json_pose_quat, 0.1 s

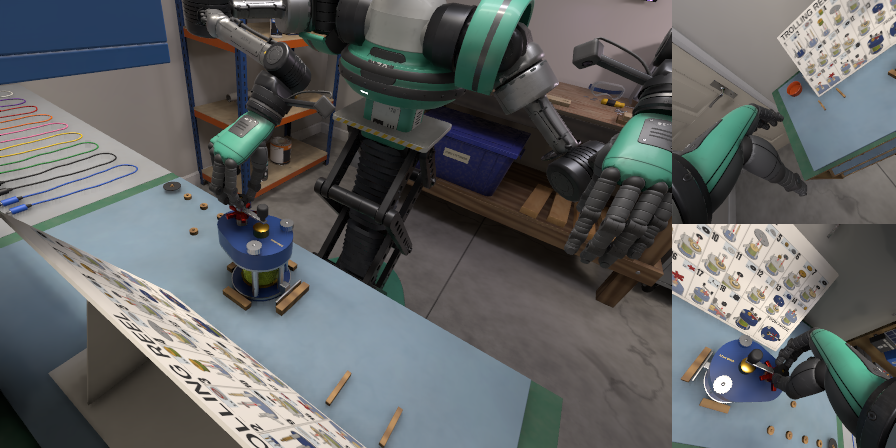R 518 -16 190, 2 -2 -100, 100 -10 2, 13, tips 17 34 124, 24 60 124, 6 64 125, -9 40 63, -21 40 56. L 389 448 307, 0 0 -100, -100 0 0, 96, tips 15 12 123, 21 -106 124, 4 -106 125, -13 -107 122, -28 -104 102. Base. Camera 857 358 525, -70 -38 -60, -56 82 12
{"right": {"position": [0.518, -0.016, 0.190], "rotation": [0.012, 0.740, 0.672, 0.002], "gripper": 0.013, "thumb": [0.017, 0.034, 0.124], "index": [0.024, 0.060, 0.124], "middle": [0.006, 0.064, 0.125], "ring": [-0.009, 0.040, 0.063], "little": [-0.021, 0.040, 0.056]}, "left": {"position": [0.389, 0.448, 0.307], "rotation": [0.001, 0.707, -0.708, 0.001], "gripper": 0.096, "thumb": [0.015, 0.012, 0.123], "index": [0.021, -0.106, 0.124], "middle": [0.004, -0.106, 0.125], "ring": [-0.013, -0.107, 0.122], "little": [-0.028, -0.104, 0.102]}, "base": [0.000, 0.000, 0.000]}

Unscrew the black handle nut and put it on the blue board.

{"right": {"position": [0.518, -0.018, 0.191], "rotation": [0.007, 0.549, 0.836, 0.007], "gripper": 0.000, "thumb": [0.015, 0.044, 0.121], "index": [0.022, 0.056, 0.124], "middle": [0.006, 0.058, 0.123], "ring": [-0.010, 0.040, 0.061], "little": [-0.021, 0.040, 0.054]}, "left": {"rotation": [0.001, 0.707, -0.708, 0.000]}}
